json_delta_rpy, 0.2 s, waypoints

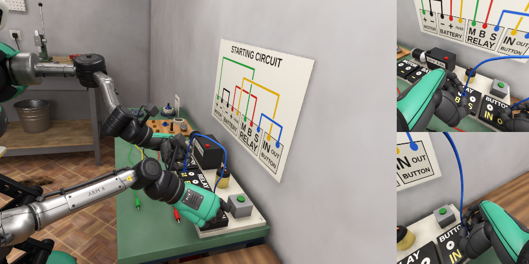R 688 -234 60, 49 48 -73, 71 -70 1, 0, tips 19 38 104, 21 53 106, 6 43 69, -10 40 61, -21 40 55. L 628 -122 107, 50 -46 -73, -68 -73 0, 1, tips 18 -36 107, 20 -57 108, 6 -46 62, -11 -43 56, -22 -42 51. Base. Camera 507 -683 482, 23 88 -41, 97 -21 9

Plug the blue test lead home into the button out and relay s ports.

{"right": {"position": {"x": -1.5, "y": -0.4, "z": -15.4}, "rotation": {"roll": -0.2, "pitch": 0.9, "yaw": -0.1}, "thumb": {"thumb_x": -0.6, "thumb_y": 5.0, "thumb_z": -1.0}, "index": {"index_x": 0.0, "index_y": -6.7, "index_z": -2.6}, "middle": {"middle_x": 0.0, "middle_y": 0.0, "middle_z": -2.6}, "ring": {"ring_x": 0.0, "ring_y": 1.0, "ring_z": -3.3}, "little": {"little_x": -0.1, "little_y": 0.1, "little_z": -1.7}}, "left": {"position": {"x": 1.6, "y": -0.6, "z": -0.8}, "rotation": {"roll": 0.1, "pitch": 0.1, "yaw": 0.0}, "grip": 0.00, "thumb": {"thumb_x": 0.7, "thumb_y": -6.9, "thumb_z": -3.1}, "index": {"index_x": 0.7, "index_y": 6.9, "index_z": -4.1}, "middle": {"middle_x": 0.0, "middle_y": 0.0, "middle_z": -0.1}, "ring": {"ring_x": -0.2, "ring_y": 0.0, "ring_z": -0.3}, "little": {"little_x": 0.6, "little_y": 0.0, "little_z": 0.3}}, "base": {"forward": 0.0, "left": -0.1, "turn_left": 0.0}}
